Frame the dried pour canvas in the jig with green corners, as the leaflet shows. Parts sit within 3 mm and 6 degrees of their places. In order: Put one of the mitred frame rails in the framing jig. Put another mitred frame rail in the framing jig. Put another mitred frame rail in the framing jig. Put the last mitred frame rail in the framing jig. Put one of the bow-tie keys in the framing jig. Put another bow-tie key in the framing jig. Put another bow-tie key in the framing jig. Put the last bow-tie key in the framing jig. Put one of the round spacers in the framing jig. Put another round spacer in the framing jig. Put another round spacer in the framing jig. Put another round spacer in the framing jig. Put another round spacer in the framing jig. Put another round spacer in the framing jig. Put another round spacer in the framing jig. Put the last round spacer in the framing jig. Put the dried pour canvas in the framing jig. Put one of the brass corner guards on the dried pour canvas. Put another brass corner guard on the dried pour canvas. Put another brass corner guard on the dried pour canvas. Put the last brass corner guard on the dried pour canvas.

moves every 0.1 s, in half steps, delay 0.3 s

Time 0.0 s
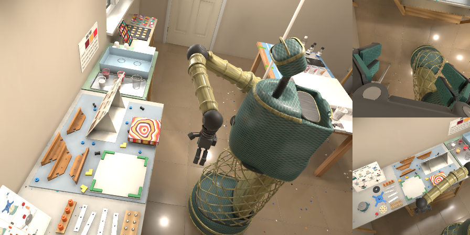C542 R563725441500600499523501597112e553659562

hold
R500496500
R500488500e500488500
R502476501e500474500
R503464499e500464500
R501454498e500458500
R500446500e502452501
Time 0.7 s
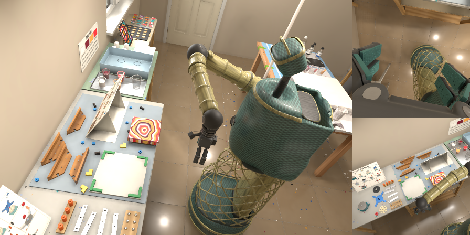C542 R562723441500600499523501597112e553658562

R500450500e502454501
R500460500e500460500
R500464500e500462500
R500460500e500462500
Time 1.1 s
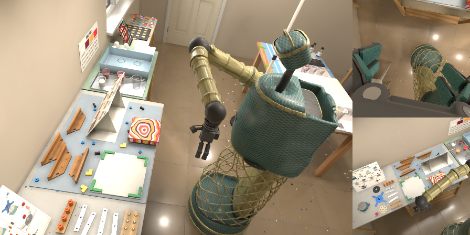C542 R563712441500600499523501597112e553649562

R500462500e500462500
R500462500e500462500
R500464500e500464500
R501466498e498464499
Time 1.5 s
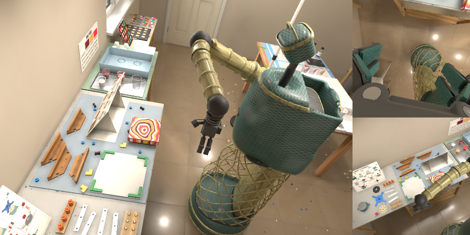C542 R563704441500600499523501597112e553640562

R500462500e498460499
R502456501e500456500
R502454501e500456500
R500456500e500458500
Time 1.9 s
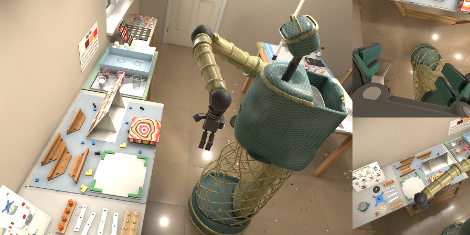C542 R563696441500600499523501597112e553632562

R500462500e500460500
R500470500e498464499
R501480498e498472499
R501490498
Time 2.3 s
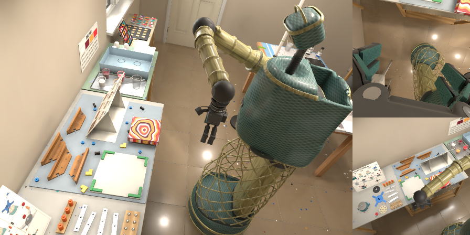C542 R563686441500600499523501597112e553622562

hold
hold
hold
hold
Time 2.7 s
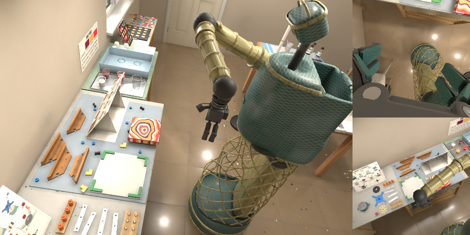C542 R563682441500600499523501597112e553617562

B501500501
B507500511
B517500528
B526501544
R492504497 B531501551
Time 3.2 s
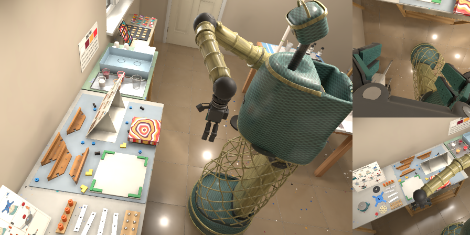C542 R563682441500600499523501597112e552617561

B529501546
B521501535
B510500517
B510500512
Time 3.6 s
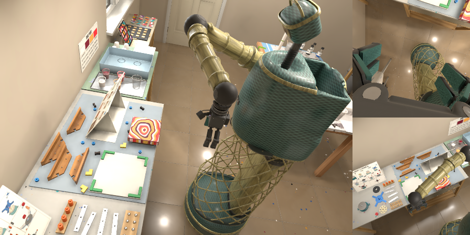C542 R561682430500600499511501599112e538617549

B521501523
B535501540
B544502549
R490504494 B547502554
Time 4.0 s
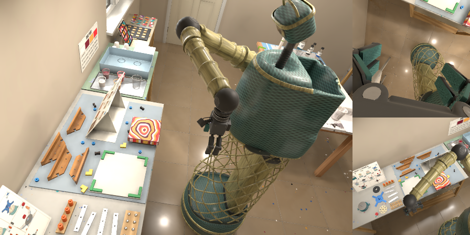C542 R562682423500600500505500600112e529617539

B545502551
B537502542
B524501528
R499500502 B511501511
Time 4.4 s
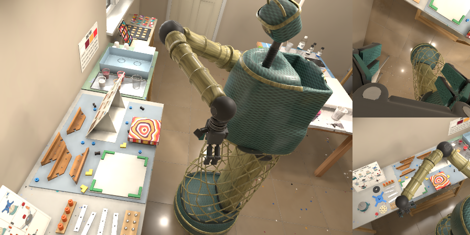C542 R557683409501600499490501599112e509617520

B512501510
B524501520
B536501529
B542502535
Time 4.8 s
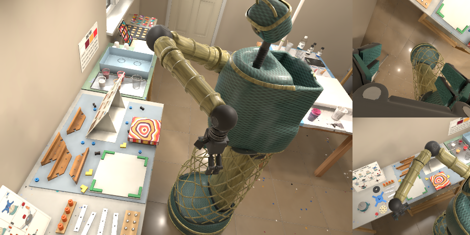C542 R556683400501600500481500598112e499617506

R492504495 B543502536
B536501528
B523501518
R506496506
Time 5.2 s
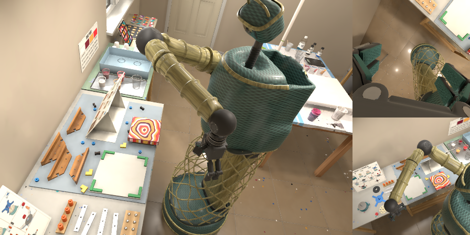C542 R553683391500600499472501596112e486617492

hold
hold
hold
hold
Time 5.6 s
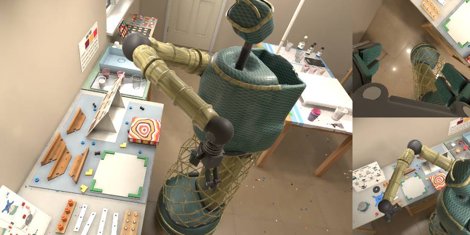C542 R550682384500600500467500594112e477617481

hold
hold
hold
Re508480505
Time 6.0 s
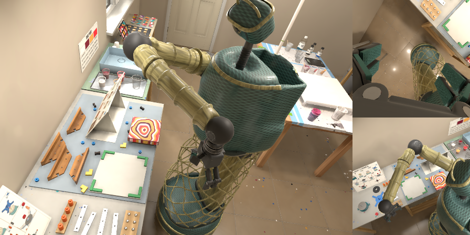C542 R550682385500600499467501594112e477617481

Re520454510
Re527442513
Re532440513
Re533442511
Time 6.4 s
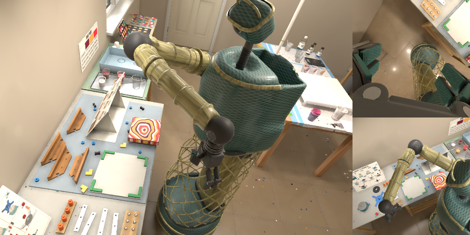C542 R551682385500600499467501594112e478615481

Re535442513
R500500500e537446512
Re539448510
Re541448510
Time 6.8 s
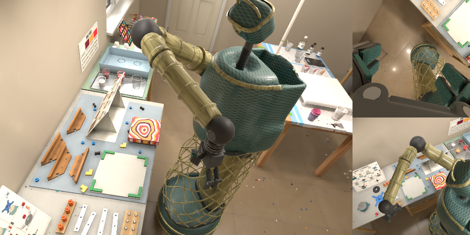C542 R551682385500600499466500594112e485602484

Re544450509
Re540458509
hold
hold
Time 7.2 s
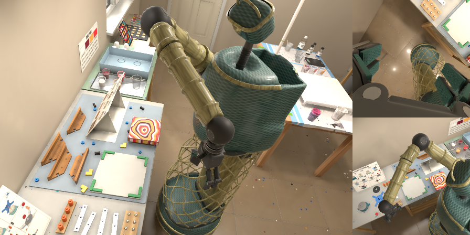C542 R551682385500600499466501594112e494590486

hold
R480504513500506500500
R457512530500514500496e481490533
R433518545500522500500e472486551
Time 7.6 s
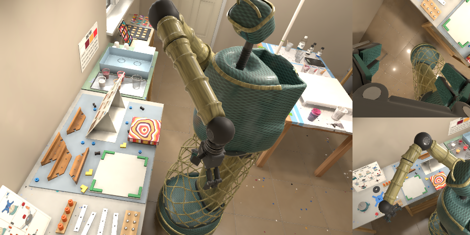C542 R551682385500600499466501594112e499585487

R415522560500528500493e462488564
R404526565500530500500e459490571
R401528567500532500497e461492572
R403526567500532500500e464494572
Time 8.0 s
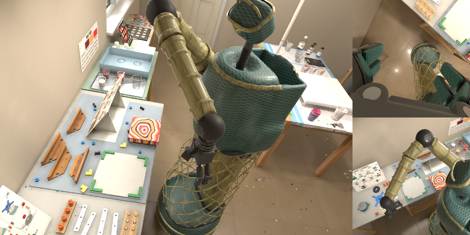C542 R545684389500600499473501596108e495583493

R403526567502532501497e468494570
R401526567502532501500e471496569
R402526566502530501497e473498568
R403526564500530500500e475502565
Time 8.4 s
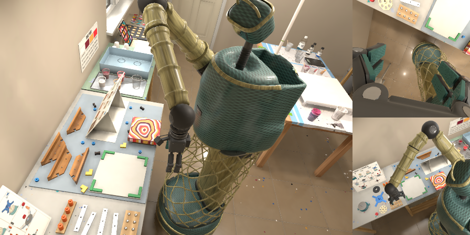C542 R521691405500600499500501600101e486581510

R402528568500532500497e477502566
R402528568502532501500
R404526565502532501497
R403526564502532501500
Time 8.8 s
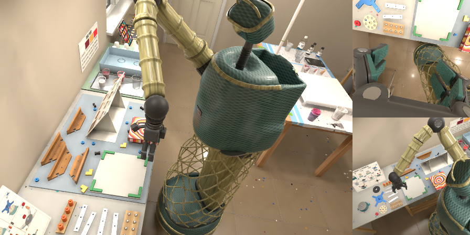C542 R501696418500600499520501598095e479582525

R403528564502532501497e485508554
R402528566502532501500e486508552
R402526566501532503497e484512551
R402526566501532503500e485514550
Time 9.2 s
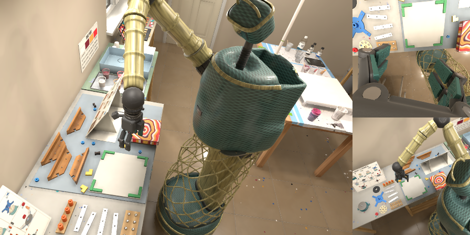C542 R477703435501600499547500588088e474584540

R402528566500532500497e484518547
R403528564500530500500e484520544
R402528566502530501497e484520540
R402528566502532501500e484522537
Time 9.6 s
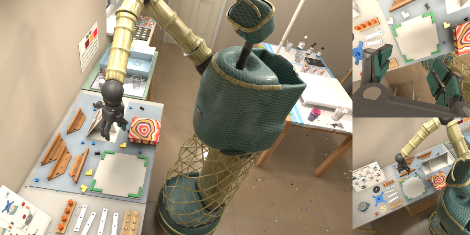C542 R455710450500600500567500574082e470587552

R403526564501532503497e485524535
R400526564501532503500e484526533
R405530563502530501500e483528527
R420538551502526501500e481530514
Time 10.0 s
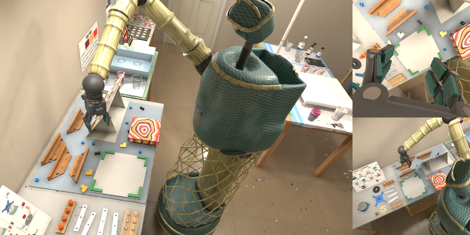C542 R433716465501600500583499556075e466592562

R439544540500520500500e481530507
R466548521499510502500
R489544507501504503500
R500526500
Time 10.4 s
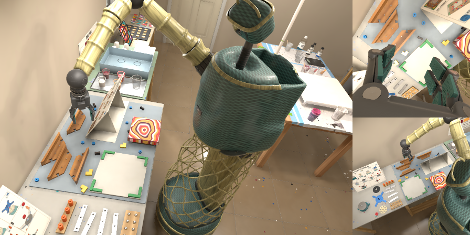C542 R413723480501600500593499536072e462599568

hold
hold
hold
R492514516500502500496
